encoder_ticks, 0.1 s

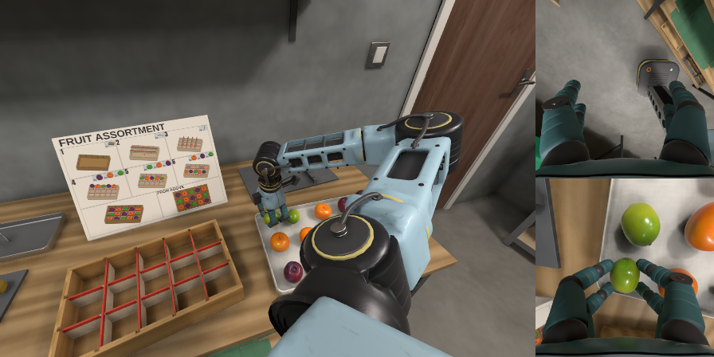R joints 63 111 -82 121 -98 71 46, 299 -502 45, 1 -12 -99, -84 54 -8, 28, tips 18 -21 131, 19 22 131, -19 22 131, -19 -22 131. L joints 27 120 -6 118 -55 97 -68, 321 384 297, 0 0 -100, 0 -100 0, 112, tips 19 66 131, 19 -66 131, -19 -66 131, -19 66 131. Torso joints 643. Base. Head -62 38. Camera 92 -77 556, 37 -70 -61, -89 -46 0
2769,3308,1112,3425,931,2857,2573,28,18,-21,131,19,22,131,-19,22,131,-19,-22,131,2361,3410,1984,3396,1424,3156,1275,112,19,66,131,19,-66,131,-19,-66,131,-19,66,131,643,0,0,2048,1338,2478

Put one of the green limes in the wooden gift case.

2827,3330,1172,3457,978,2962,2568,13,18,-17,129,19,13,129,-19,14,128,-19,-13,129,2362,3409,1982,3398,1422,3154,1275,112,19,66,131,19,-66,131,-19,-66,131,-19,66,131,644,0,0,2048,1340,2478
